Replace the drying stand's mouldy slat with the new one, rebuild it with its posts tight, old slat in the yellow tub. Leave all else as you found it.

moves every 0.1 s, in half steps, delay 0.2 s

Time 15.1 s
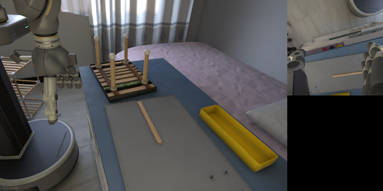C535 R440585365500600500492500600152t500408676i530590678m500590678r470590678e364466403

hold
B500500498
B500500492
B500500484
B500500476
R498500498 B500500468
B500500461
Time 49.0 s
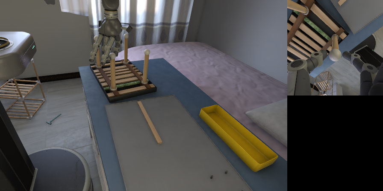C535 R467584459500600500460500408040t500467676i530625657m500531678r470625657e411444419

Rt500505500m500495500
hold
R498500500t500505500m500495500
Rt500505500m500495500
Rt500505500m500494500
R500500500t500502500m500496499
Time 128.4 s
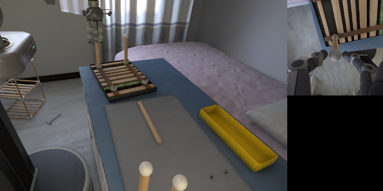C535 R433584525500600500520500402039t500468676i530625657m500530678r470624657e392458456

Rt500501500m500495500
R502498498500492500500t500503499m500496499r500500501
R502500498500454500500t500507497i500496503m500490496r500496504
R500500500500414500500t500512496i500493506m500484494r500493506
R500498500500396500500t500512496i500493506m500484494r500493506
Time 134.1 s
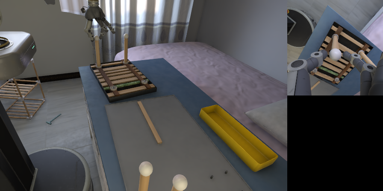C535 R433583525500600500565500576040t500467676i530623659m500531678r470624657e408458448

R500500500500608498500
R500498500500606498500
R500498500500606500500
R500500498500608500500
R500502498500608500500
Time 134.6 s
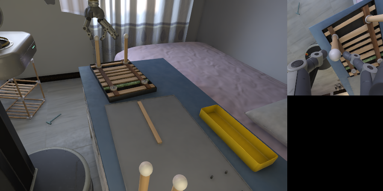C535 R433584525500600500598500483040t500467676i530625657m500531678r470624657e400457452

R500500500500608498500
R500500500500606498500
R500500500500578500500
R500500500500534500500
hold
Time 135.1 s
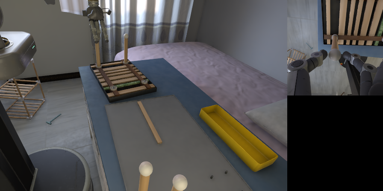C535 R433583525500600500535500406040t500467676i530625657m500531678r470624657e391458456

hold
Rt500502500m500499500
Rt500506500m500495500
hold
Rt500506500m500495500
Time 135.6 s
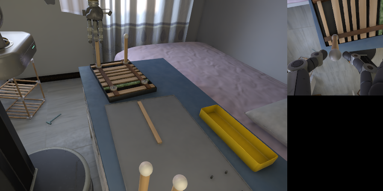C535 R433584525500600500520500402040t500467676i530625657m500531678r470624657e390458457

Rt500501500m500495500
Rt500502499m500498499
R500500498500492500500t500506498i500497502m500492497r500498502
R500500498500454500500t500511496i500493506m500486495r500495504
R500500500500414500500t500513496i500493506m500483494r500492506
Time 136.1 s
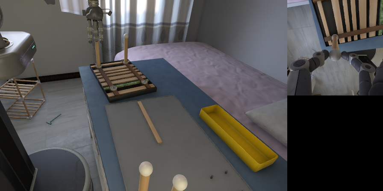C535 R433584525500600500521500402031t500472676i530624657m500526678r470624657e390458457

R500498500500396500500i500492506r500492506
R500498498500392500500i500492506r500492506
R500498498500392500500i500492506r500492505
R500498498500392502500i500492505r500492505
R500498500500390502500i500492505r500492505
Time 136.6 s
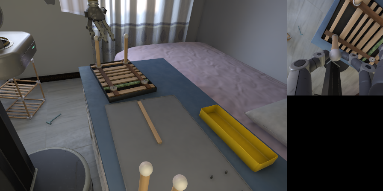C535 R433584525501600500582499443028t500474676i530614665m500525677r470615664e396457454

R500498500500392500500i500492505
R500498498500392500500i500492504r500494504
R500498498500392500500r500494504
R500498500500392502500i500496502r500494504
R500498500498392502500i500495502r500493504
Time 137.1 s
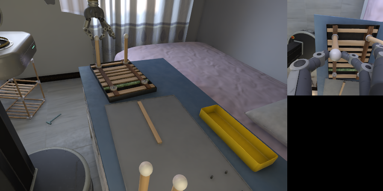C535 R433584525501600500585499552028t500474676i530600674m500525678r470603672e404457450

R500498500500392500500
R500498500500392500500
R498498500500392500500
R500498500498392500500
R500498500498394500500
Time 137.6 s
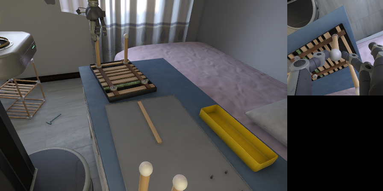C535 R433584525500600500498500600028t500474676i530595676m500525677r470596676e413458446

R498498500500396500500
R498498498500396502500
R500498498498398500500
R498498500500398500500
R498498500500396500500
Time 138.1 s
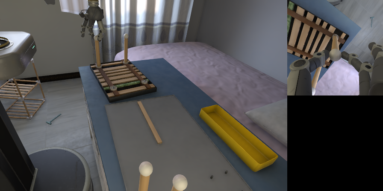C535 R433583525500600500414500552028t500474676i530594676m500525677r470596676e421461443

R500498498500398500500
R498498500500398500500
R498500500498396500500e532518489
R498500498498396500500e556536481
R500498498500420500500e557540477
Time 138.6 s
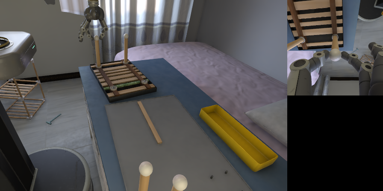C535 R433583526500600500406500466028t500473676i530594676m500525677r470596676e428464440

R500498498502464500500
R498498500500492500500
hold
hold
R500498498t500506498m500492497
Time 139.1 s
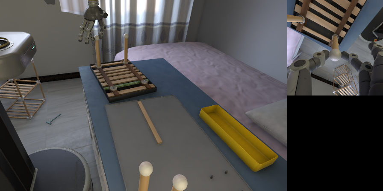C535 R433583525500600500439500421028t500473676i530594676m500525677r470596676e437470437

Rt500499500m500499500
Rt500498500m500501500
R500500498500508500500t500497500m500503500
R498500498500544500500t500497500m500504500e466474513
R498500500500584500500t500497500e437456523
R498498502500600498500t500497500i500504498r500504498e437462523
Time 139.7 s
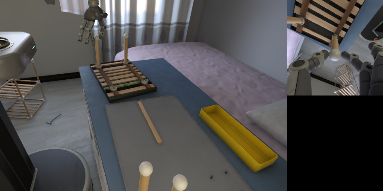C535 R433584525500600500434500425034t500470676i530594676m500527678r470596676e437470437

R502498500500602500500i500515492m500501500r500516491
R504498498502604500500i500520489m500501500r500517490
R502500498500604500500i500519488r500516490
R498500500500602500500i500514490m500501500r500514489
R498500502500602500500i500510492r500511491
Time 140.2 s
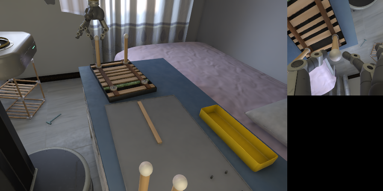C535 R433583525500600500401500512040t500467676i530611668m500530678r470611668e424462442

R500500498500604500500
R500498498500606500500i500504497r500504497
R500498500500608500500
R500500500500608500500
R500500500500608500500
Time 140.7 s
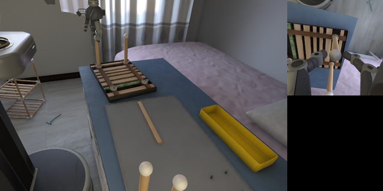C535 R433583525500600500448500585041t500467676i530624658m500531678r470624657e416459445

R500500498500608500500
R500500500500606500500
R500500500500606500500
R500498500500608498500
R498498498500608498500
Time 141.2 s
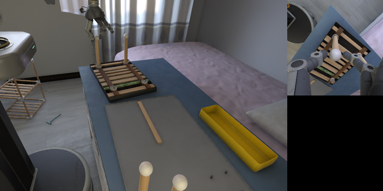C535 R433583525500600500556500583041t500467676i530625657m500531678r470625657e408458448

R498500498500608500500
R500500500500608500500
R502500500500608500500
R500500500500606500500
R500500500500606500500
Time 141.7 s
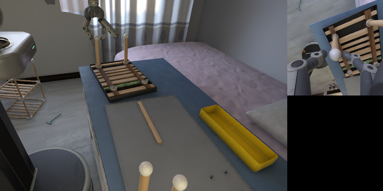C535 R433583525500600500600500493041t500467676i530625657m500531678r470625657e400457452

R500500500500608498500
R500500500500608498500
R498500500500608500500
R500500500500578500500
R502500500500534498500
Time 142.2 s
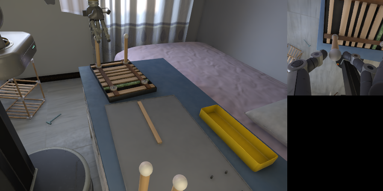C535 R433583525500600500544500410041t500467676i530625657m500531678r470624657e391458456

hold
hold
R498500498500496500500t500506500m500495500
hold
R500498498t500506500
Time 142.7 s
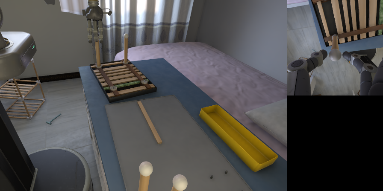C535 R433583525500600500520500402040t500467676i530625657m500531678r470624657e388458457

Rt500506500m500495500
Rt500501499
R500500500500494500500t500502499m500499500
R500500498500454500500t500506498i500499501m500493498r500498502
R500500498500412500500t500511497i500495504m500487496r500493505
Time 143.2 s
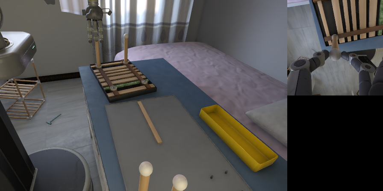C535 R433583525500600500522500402030t500472676i530625657m500525678r470624657e388458457

R502500500500394502500t500513496i500492507m500482494r500493506
R502500500500392502500i500493506m500483494r500492506
R502500500500392500500t500513496i500492506m500482494r500492506
R500498500500392500500i500491506r500492506
R500498500500392500500i500493505r500492505
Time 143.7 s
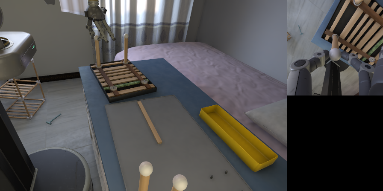C535 R433583525500600500588500453027t500474676i530617663m500524678r470616664e395457454

R500500500500392500500i500492505r500492505
R500500500500392502500t500512496i500492505r500492505
R500500500500392502500r500492505
R500500500500392500500i500495502
R498498500500392500500
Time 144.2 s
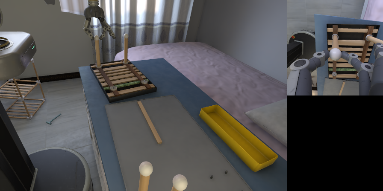C535 R433583525500600500585500552027t500474676i530604672m500525678r470604672e403457450

R498500500500392500500i500496502r500499500
R498500500500392502500i500495502
R498498500498392500500i500495502r500499500
R498500500498392500500r500497501
R496500498500392500500
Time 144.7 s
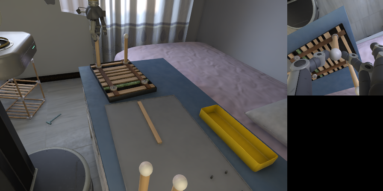C535 R433583525500600500508500600027t500474676i530598675m500525678r470599675e412458446

R496500498500392502500r500497501
R498500498498394500500
R498500498498396500500
R498500496500398500500
R498500496500398500500
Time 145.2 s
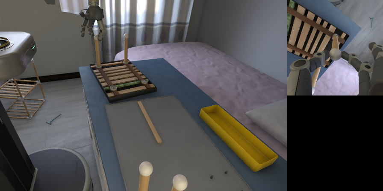C535 R433583526501600500413500549027t500474676i530595676m500525678r470595676e419460443

R498500496498398500500
R498500496498398500500
R498500496500428500500
R500500496500472500500
hold
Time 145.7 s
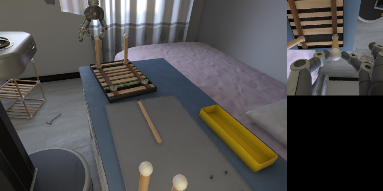C535 R433583526500600500410500457027t500474676i530595676m500524678r470595676e427463441

hold
R500500496500500500500t500508498m500488496
Rt500502499m500497499
Rt500499500m500501500
R500500496498510500500t500498500m500502500
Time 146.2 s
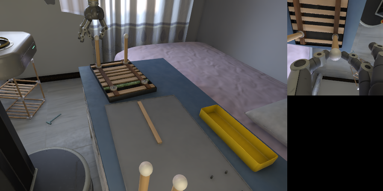C535 R433583526500600501413500451028t500474676i530595676m500525678r470595676e428464440

R500500496498546500500t500497500m500503500
R500500498500584500500t500495500i500504498m500505500r500504498
R500500500500602500500t500495500i500515492r500515492
R500500500500604500500t500497500i500520489r500520489
R500500500500602500500i500519488r500519488
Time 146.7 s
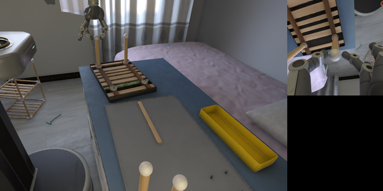C535 R433583525500600500400500493037t500469676i530597675m500529678r470597675e425463441

R500500500500602500500i500514489r500515489
R500498500500604500500i500510492r500510492
R500498498500608500500r500506495
R500500498500608500500
R500500500500608498500i500501499
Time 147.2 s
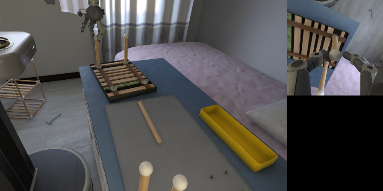C535 R433583525500600500440500580041t500467676i530623658m500531678r470622659e418460444

R500498500500608498500r500501499
R498498500500608500500
R500500498500608500500
R500500500500608500500
R500500500502606500500
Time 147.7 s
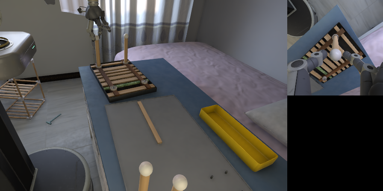C535 R433583525500600500540500592041t500467676i530625657m500531678r470624657e410458447

R500500500502606500500
R500500498500608500500
R500500500500608500500
R498500500500608500500
R498500500500608500500
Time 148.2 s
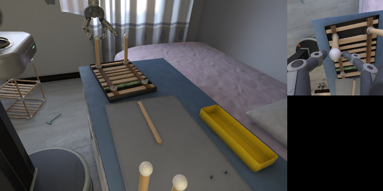C535 R433583525500600500597500522041t500467676i530625657m500531678r470624657e402457451

R500500500500608500500
R500500500498608500500
R500500498498606500500
R500500500500604498500
R500498500500574498500
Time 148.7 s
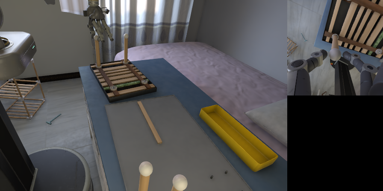C535 R433583525499600500560500420041t500467676i530625657m500531678r470624657e393457455

R500500500500530500500
R502500500500506500500
R502500498
Rt500503500m500498500
Rt500506500m500494500
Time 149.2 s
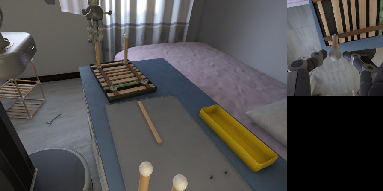C535 R433583525500600500520500402041t500467676i530625657m500531678r470624657e389458457

R502500500500498500500
Rt500506500m500494500
R500500500500500500500t500503500m500494500
Rt500502499m500498499
Rt500506498i500497503m500491497r500497502
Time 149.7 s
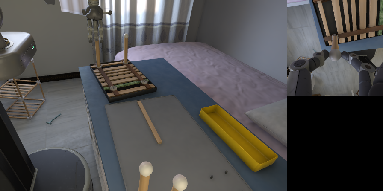C535 R433583525500600500521500402031t500472676i530625657m500526678r470624657e389458457

R500500500500468500500t500511496i500493506m500485494r500493506
R500500500500424500500t500513496i500493506m500482494r500492506
R500500500500400500500i500492506r500492506
R500498498500394500500i500492506m500482494r500492506
R500498498500394500500i500492506r500492505
R500498500500394500500i500492505r500492505
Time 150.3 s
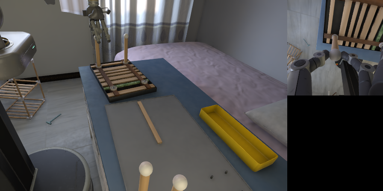C535 R433583525500600500564500423027t500474676i530617663m500524678r470616664e393458455

R500498500500394502500i500492505r500492505
R500498500500394502500i500492505r500492505
R500498498500394500500i500492505r500492505
R500498498500394500500i500494503r500491504
R500498498500396502500
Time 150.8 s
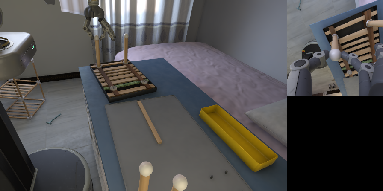C535 R433583525500600500599500514027t500474676i530605671m500524678r470604672e401457451

R500498500500396502500
R500498500500394500500i500497501r500499501
R500498498500394500500
R500498498500394500500i500496501
R500498500500394500500
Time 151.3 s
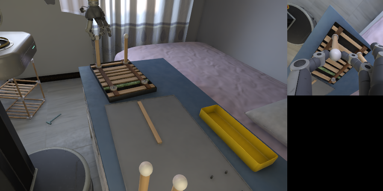C535 R433583525500600500540500592027t500474676i530598675m500524678r470595676e409457447

R500498500498394500500
R500498500498394500500
R500498500500394500500
R500498498500394500500
R500500498500396500500
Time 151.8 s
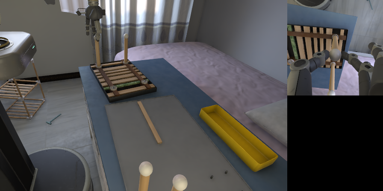C535 R433583526500600500443500582027t500474676i530594676m500524678r470595676e417459444

R500500500500396500500
R500500500500394500500
R500500500500394500500
R500498500498426500500
R500494500500472500500
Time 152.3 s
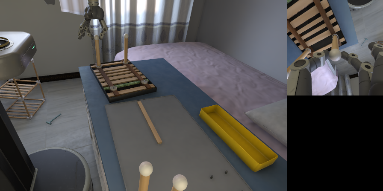C535 R433583525500600500400500495027t500474676i530594676m500524678r470595676e424462441

R500494500500496500500
hold
hold
hold
R498486500
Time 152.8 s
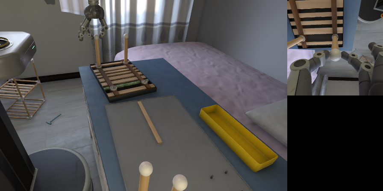C535 R433582525500600500407500462027t500474676i530594676m500524678r470595676e427463440

R500470498
R504452488500504500500
R513444474500510500500
R523458449500522500500
R534480423500534500500
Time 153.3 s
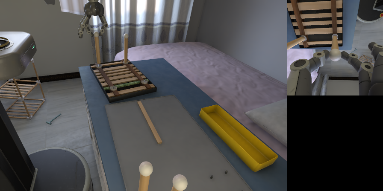C535 R433576525500600500407500464027t500474676i530594676m500524678r470595676e425460438

R542496405500542500500
R546504395500548500500
R546506391500550500500
R548506391498548502500
R548506391498548502500
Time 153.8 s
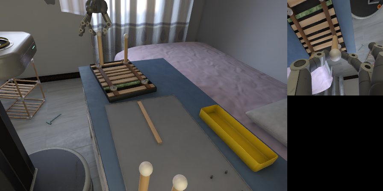C535 R442571506500600500400501491027t500474676i530594676m500524678r470595676e420449422

R548506391498548500500
R548506391498548500500
R546506391500548500500
R548506391500548500500
R548506391498548500500
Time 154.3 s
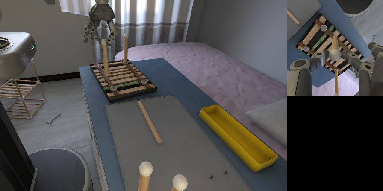C535 R456573473500600500409500542027t500474676i530594676m500524678r470595676e414442408

R548506393498548500500
R548506393498548500500
R548506391498548500500
R546506391500548500500
R548506393500548500500
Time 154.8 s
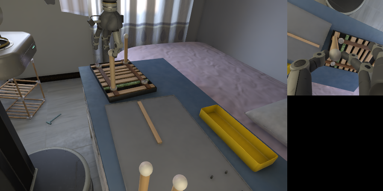C535 R469574446500600500434500576027t500474676i530594676m500524678r470595676e410440399

R548506393498548500500
R548506391498548500500
R548506391498548498500
R548506391498548498500
R548506393500548500500
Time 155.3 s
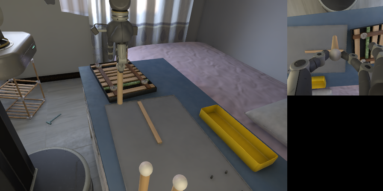C535 R483576413499600500480499598027t500474676i530594676m500524678r470595676e413441391

R548506393500548500500
R546506391498548500500
R546506393498548498500
R548506393498548498500
R548506393498548500500
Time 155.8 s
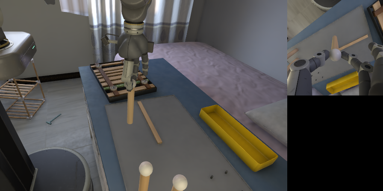C535 R497578383499600500527500596027t500474676i530594676m500524678r470595676e421445383

R548506391500548500500
R548506391500548498500
R546506393498548498500
R544506399498546500500
R542508409500540500500
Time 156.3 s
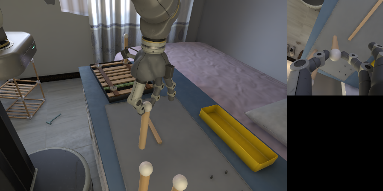C535 R510580353500600501568500574027t500474676i530594676m500524678r470595676e432454374

R532520433500530498500
R517534458498518498500
R506540482498508498500
R502542496
R500534502
